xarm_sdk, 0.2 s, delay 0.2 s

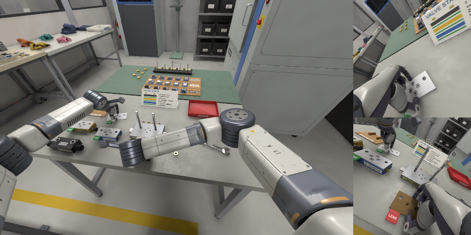R 466 152 4, 4 21 -98, 98 -18 0, 30, tips 16 15 113, 16 77 114, 6 44 65, -9 41 58, -21 40 53. L 724 328 5, 0 0 -100, -99 -12 0, 30, tips 16 -16 113, 17 -77 114, 6 -44 65, -10 -41 58, -21 -40 53. Base. Head -2 43. Camera 131 -4 533, 73 -3 -68, -4 -100 0
right.set_servo_cartesian([466.0, 152.4, 4.3, 179.8, -12.2, 79.5])
right.set_gripper_position(266)
right.move_thumb(16.1, 15.3, 112.8)
right.move_index(16.3, 76.6, 114.2)
right.move_middle(6.1, 44.0, 65.2)
right.move_ring(-9.4, 40.9, 58.4)
right.move_little(-21.4, 40.4, 53.0)
left.set_servo_cartesian([723.9, 327.8, 4.6, -179.8, 0.0, -82.9])
left.set_gripper_position(264)
left.move_thumb(16.3, -15.7, 113.0)
left.move_index(17.4, -76.9, 114.2)
left.move_middle(6.2, -44.1, 64.7)
left.move_ring(-9.7, -41.0, 58.0)
left.move_little(-21.4, -40.4, 52.5)
base.move(0.0, 0.0, 0.0)
head.move(-2.5, 42.9)

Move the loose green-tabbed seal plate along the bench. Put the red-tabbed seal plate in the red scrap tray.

right.set_servo_cartesian([467.0, 152.2, 16.1, 180.0, -12.0, 79.5])
right.set_gripper_position(133)
right.move_thumb(17.7, 41.7, 104.4)
right.move_index(19.7, 52.5, 103.7)
right.move_middle(6.1, 44.4, 64.3)
right.move_ring(-10.0, 42.5, 56.9)
right.move_little(-21.5, 42.0, 51.5)
left.set_servo_cartesian([723.8, 327.4, 16.2, -180.3, 0.1, -83.4])
left.set_gripper_position(130)
left.move_thumb(17.8, -43.3, 104.1)
left.move_index(19.9, -51.3, 103.2)
left.move_middle(6.2, -45.1, 62.7)
left.move_ring(-10.6, -42.5, 55.9)
left.move_little(-21.6, -41.7, 50.6)
